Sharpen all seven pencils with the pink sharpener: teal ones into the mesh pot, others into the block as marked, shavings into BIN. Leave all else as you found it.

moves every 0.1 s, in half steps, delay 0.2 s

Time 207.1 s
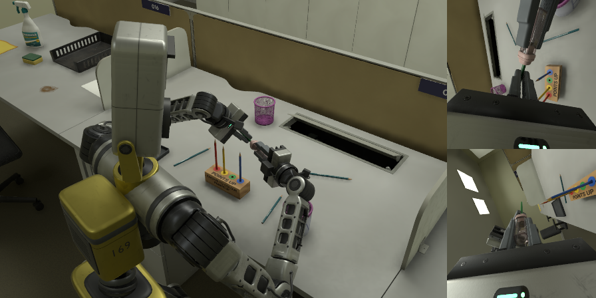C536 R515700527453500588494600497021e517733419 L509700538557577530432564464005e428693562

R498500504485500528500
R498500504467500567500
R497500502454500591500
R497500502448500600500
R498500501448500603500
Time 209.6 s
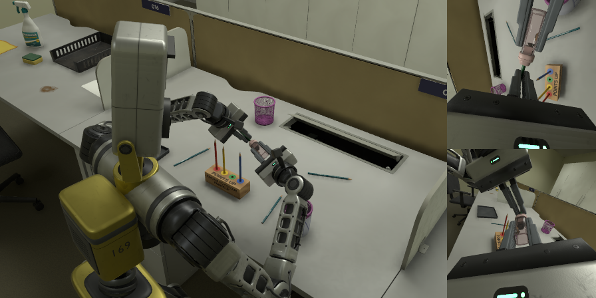C536 R514700527453500588581459543021e516734420 L509700539556577531432564464005e428693562

R500500503457500582500
R498500501472500554500
R499500498500500500500
R501500494528500446500
R501500494543500416500
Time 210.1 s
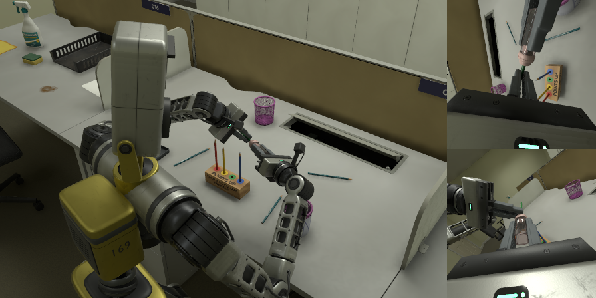C536 R515699527453500588580543542021e515734420 L509700539557577531432564464005e428693562

R502500496551500403500
R502500496552500397500
R500500497554500396500
R500500500554500396500
R500502500552500397500
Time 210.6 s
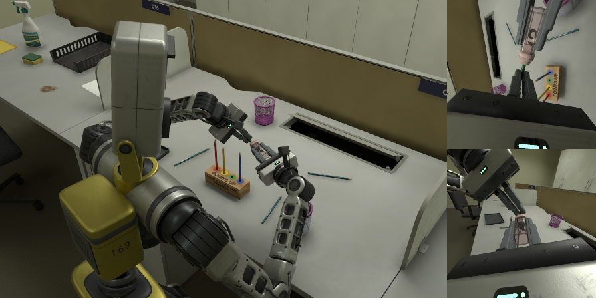C536 R515699526453500588581460543021e515734419 L509700538557577530432564464005e428693562

R500502500552500397500
R500500500554500396500
R500500500554500396500
R500500500554500396500
R500502500554500396500
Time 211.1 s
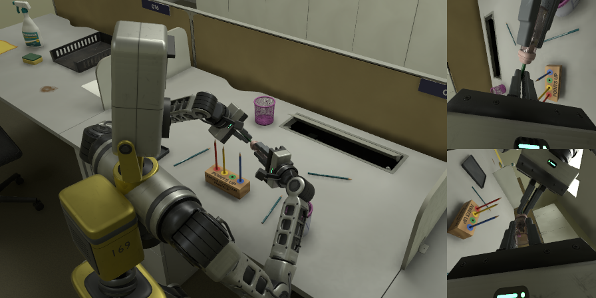C536 R515700526453500589504400502021e515734419 L509700538557577530432564464005e428693562

R500502500552500397500
R500500500552500397500
R500500500553500394500
R501500502553500394500
R501500502554500396500
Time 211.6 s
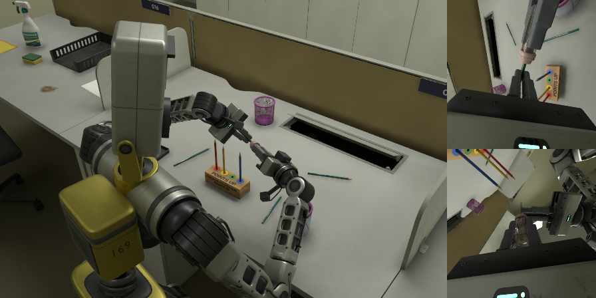C536 R515700526453500588423452459021e516734419 L509700538557577530432564464005e428693562

R500500500554500396500
R500500500554500396500
R500500500554500396500
R501500502552500397500
R500500503552500397500
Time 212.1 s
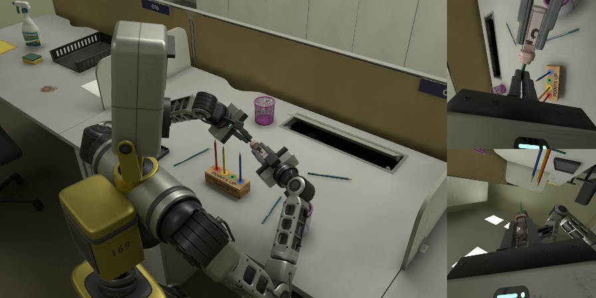C536 R515700526453500588428558462021e516734419 L509700538557577530432564464005e428693562

R498500504554500399500
R497500507549500407500
R496500508540502421500
R496500505524502454500
R498500504508500484500
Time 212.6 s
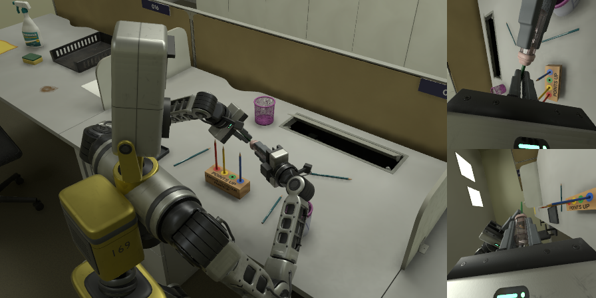C536 R515700527453500588511599506021e516734419 L509700539557577530432564464005e428693562

hold
hold
R498500501489500522500
R498500501476500546500
R500500503463500572500
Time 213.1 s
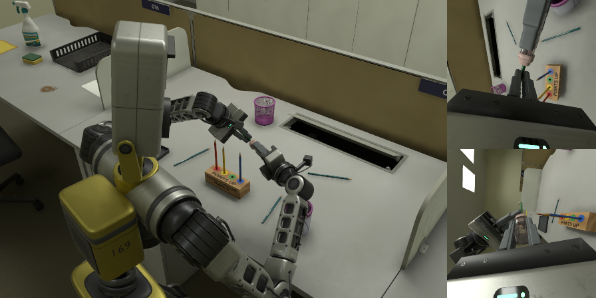C536 R515700527453500589532593517021e516734420 L509700539557577531432564464005e428693562

R498500504452500592500
R498500504448500600500
R498500501448500603500e492504506
R498500501448500603500
R497500502448500603500
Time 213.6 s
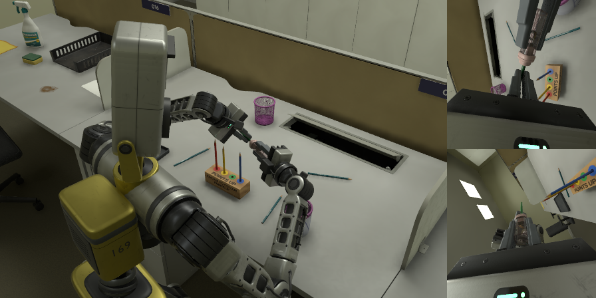C536 R514700527453500588465592481021e516734420 L509700539556577531432564464005e428693562

R497500502448500603500
R497500502448500603500
R497500502448500603500
R497500502448500603500
R498500504448500603500
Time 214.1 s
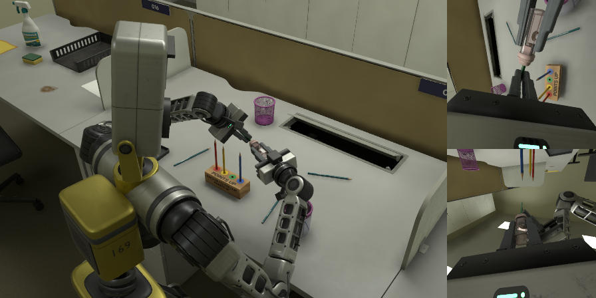C536 R514700527454500589412508454021e515734420 L509700539556577531432564464005e428693562

R498500504448500603500
R497500502448500603500
R497500502448500603500
R497498502448500603500
R498498504448500603500
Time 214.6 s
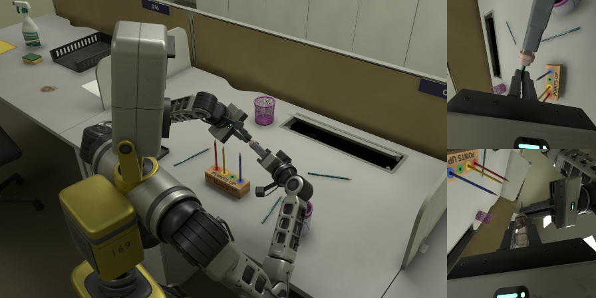C536 R514700527454500589452416475021e514734420 L509700539556577531432564464005e428693562

R500498503448500603500
R500500503448500603500e491504509
R500500503448500603500
R498500504448500603500
R500500503448500603500
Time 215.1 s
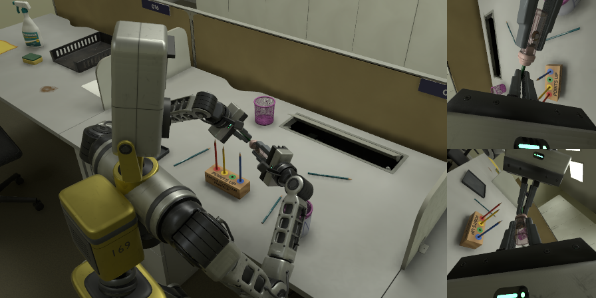C536 R514700527454500589543412523021e514735421 L509700539557577531432564464005e428693562

R500500503448500603500
R500500503448500603500
R500500503450500599500
R500500503457500582500
R500500503468500559500 L500500497
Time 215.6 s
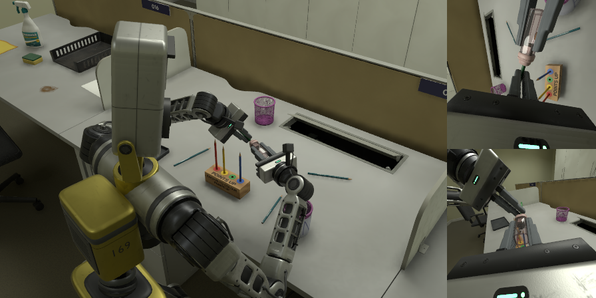C536 R514700527453500588588501547021e513735422 L509700539556577531432564464005e428693562

R500500503483500531500 L496500505
R498500501494502512500 L490500517
L481498535
L476498546
R500500500 L480500538
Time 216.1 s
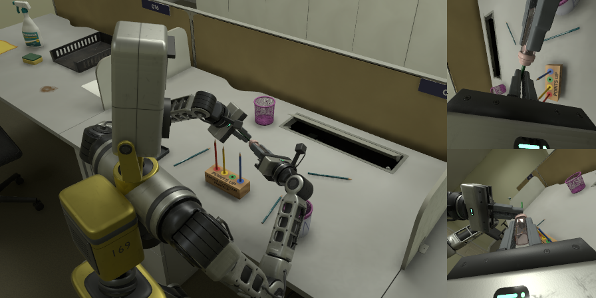C536 R514700528454500589577550540021e512735422 L508700540557577530432564464005e426693562

L487502524
L494500512
hold
hold
hold
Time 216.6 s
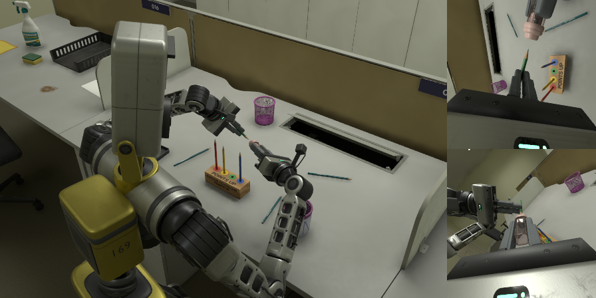C536 R514700527454500589577550540021e512735422 L503700549557577530432564464005e417692564

R501496502508498487500 L499502496498500501500
R503494505516498471500 L494506485491502501500
R507492510530498452500 L480514458470504506500
R509490513541498432500 L463522430449508514500
R510490515547498421500 L445522404434512524500
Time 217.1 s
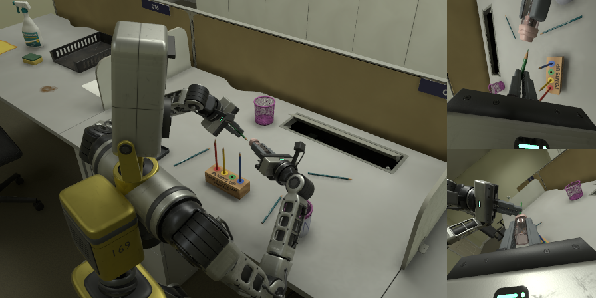C536 R515699528453499588583534545021e513735423 L502701546556579525431561461005e417692564

R509490516549498417500 L429514389424514531500
R510492518551500416500 L418498384422516538500
R510494518549500414500 L412482388425518546500
R510498518549500414500 L408466396426522555500e502510496
R511500519549500414500 L406452407427526559500e503502498
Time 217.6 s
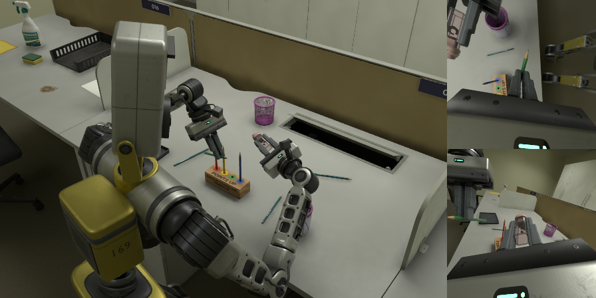C536 R517696533449496586575448541021e515732428 L484704518532587462416507446005e413698563

R509502520549500414500 L409438422430528564500e511510495
R509504520549498414500 L416428439433532569500
R511506522549498414500 L425422460440538571500
R511508522549498414500 L436418479443542572500
R512508521548498412500 L452418497447546571500
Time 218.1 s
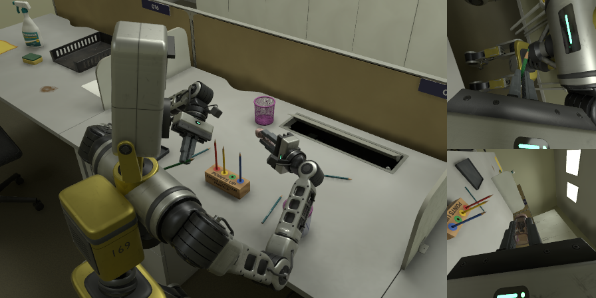C536 R520697538446498584508400502021e517728434 L460688496473545415426433488005e416701561

R511510522547498413500 L463422514452550571500
R511514522548496415500 L479430529453554569500
R512516524549494414500 L493440542454558567500e525544463
R513518525548492412500 L508452553456562563500
R512518524547492413500 L522466563455566558500
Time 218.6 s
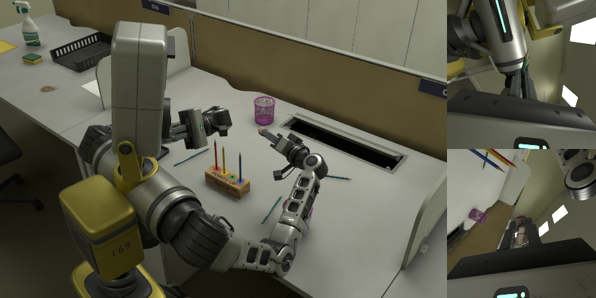C536 R523700544443504582436435459021e520724440 L450667499429471435492413548005e424709555

R512520524547490413500 L536482568456568555500
R514522524547488413500 L547498570454570552500e499570432
R514524524547486413500 L557516570450572547500e485594395
R514526524545484415500 L563536568448572541500e476580400
R514526524543482416500 L568556562445572536500
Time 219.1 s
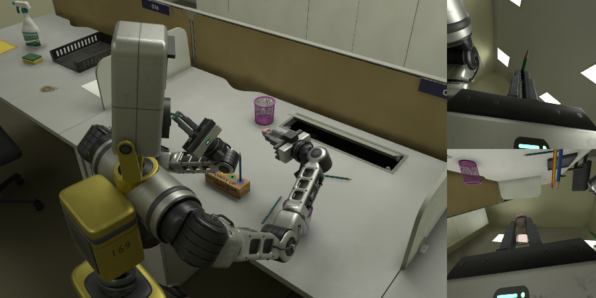C536 R527705551442514580423523441021e522717447 L459662517441420507568454557005e428723542

R516526523540482421500 L575572555440572533500
R512518516531484439500 L578588541436570528500
R507512510521490461500 L577604529433566523500
R503506505511496480500 L574616514429562521500
L568622496427558517500e469518453
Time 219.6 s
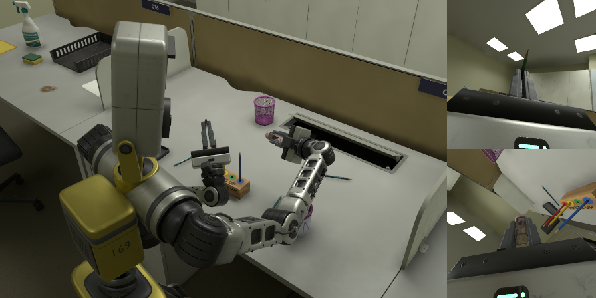C536 R530712557442525578470582452021e524709453 L479681532495434575600500507005e421738522

L558618481430548515500e475514457
R500500500500500500500 L545604473436538513500e480512458
L528572478455524509500e487508470
L515538487476512504500
L507516495490506502500
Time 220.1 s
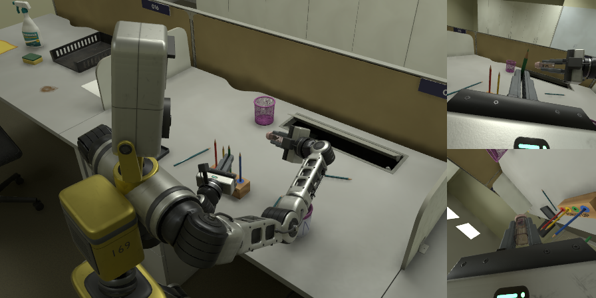C536 R530712557443525578475585454021e524708454 L495711529540493591592502460005e413743509

hold
hold
hold
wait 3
L500500503
hold
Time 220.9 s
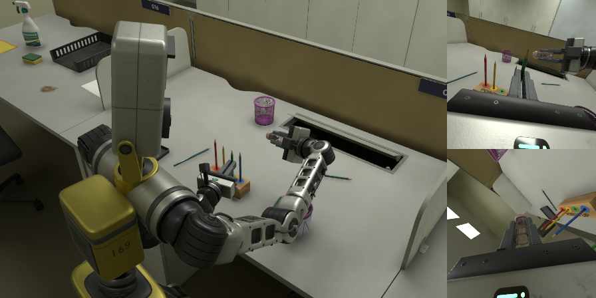C536 R530712557443525578475585454021e524708454 L496715528544500590590500456005e412743507

hold
hold
L499500513
L499500530
L501502553
L500502573
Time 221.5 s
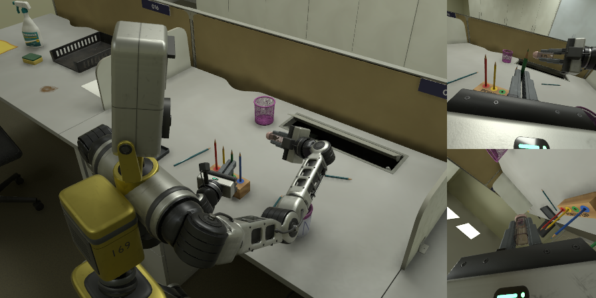C536 R531712557443525578475585454021e524708454 L496715529544500590590501456005e412743508

L499502582e481486553
L498502580e482484551
L499502564e485486538
L500506542e489490522
L499510520
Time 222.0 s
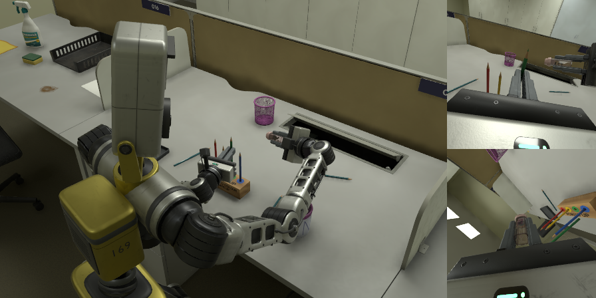C536 R530712557443525578475585454021e524708454 L495715548544500590590500456005e407740519

L499514506
L500512500
L502508499
hold
hold
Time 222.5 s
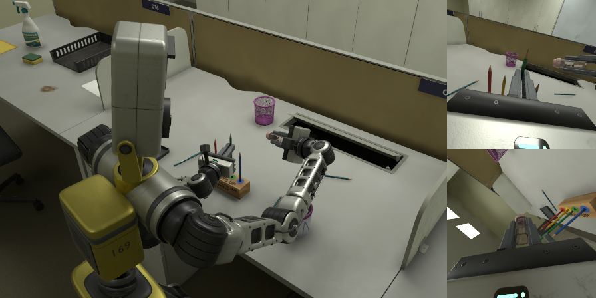C536 R530712557443525578475585454021e524708454 L495718554544500590590500456005e405739522

hold
hold
hold
L499502498
L500504497
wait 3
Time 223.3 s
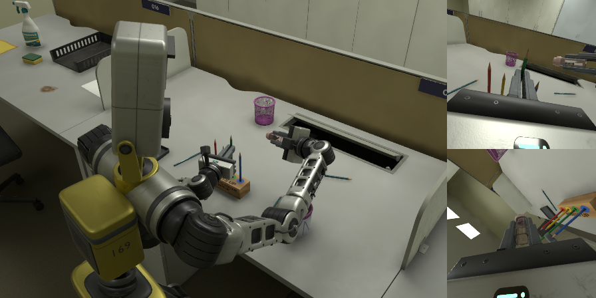C536 R530712557443525578475585454021e524708454 L496719554544500590590501456005e405739522

hold
hold
L500502500
L500504500
L500508500
L500510500
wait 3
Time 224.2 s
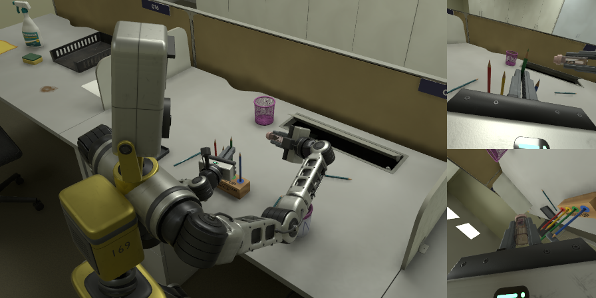C536 R530712557443525578475585454021e524708454 L496720554544500590590500456005e404739521

L500504500
L500512500
L500522500
L500528500
L500528500
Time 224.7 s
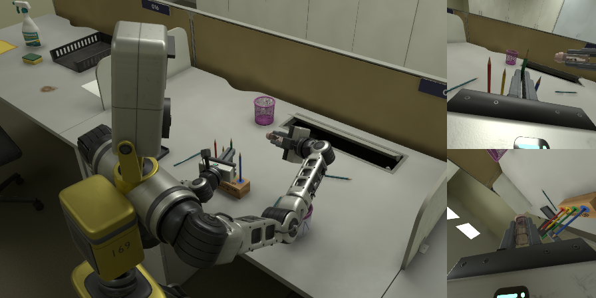C536 R530712557443525578475585454021e524708454 L496722554544500590590501456005e404739521

L500524500
L500516500
L500508500500500500513
hold
hold
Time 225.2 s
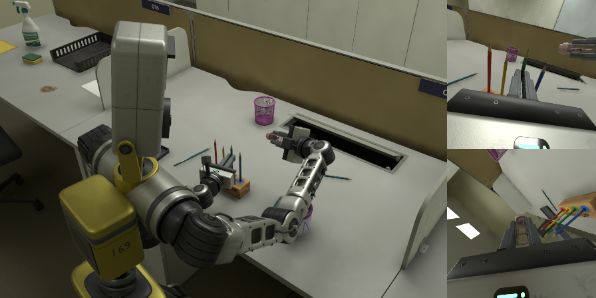C536 R530712557443525578475585454021e524708454 L496728554544500590590500456005e402740520

hold
hold
hold
hold
R502496489509500496500 L497490492
R503490473519500492500 L493476483e501500502
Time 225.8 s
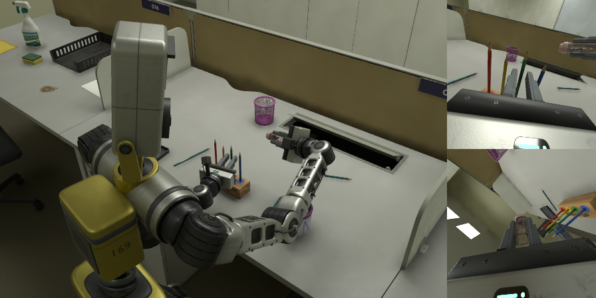C536 R530712557443525578475585454021e524708454 L496729554544500590590501456018e402740520

R503482444532502483500 L487456470e503502498
R499474418543506475500 L480442465e506504488
R489468398546506468500 L478440469501496502500e514506485
R480466392544506465500 L480444485505488507500e527504486
R469468397537504466500 L475440520509470520500e552502490
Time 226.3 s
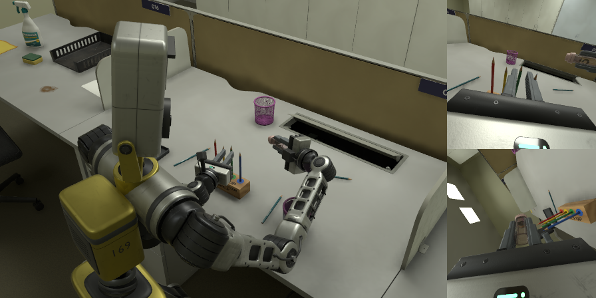C536 R531707543449512585489597480021e522721441 L492718547543500590590501457018e403740519

R463470406531502468500 L466436553511450534522
R468478434521502478500 L459442578502436545500e601498470
R479488463511500488500 L451452591485428552500e619494433
R491494484505500494500 L448476593462432551500e634478426
L448502590443440547500e631454464
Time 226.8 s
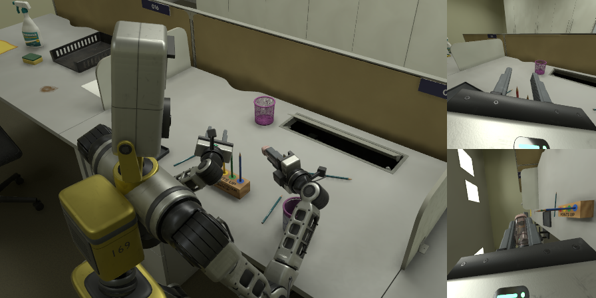C536 R523700519454501589516598508021e514735419 L483702559502504600595530497040e420741514

L453532587423458537500e608440512
L461554584411476523500e584436543
L466576577406496510500e560442553
L473590573406510498500e540448557
L478598567413524488500e530452550
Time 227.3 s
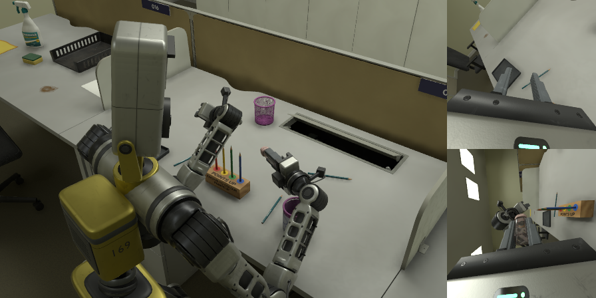C536 R522700518454500589518598509021e513735417 L470708583456556570577564498040e451728510

L484604560421534478500e521456547
L487606555430542471500e518454546
L488604550441544468500e513450550
L492588540457538469500e503456549
L496566529470530475500e495466545
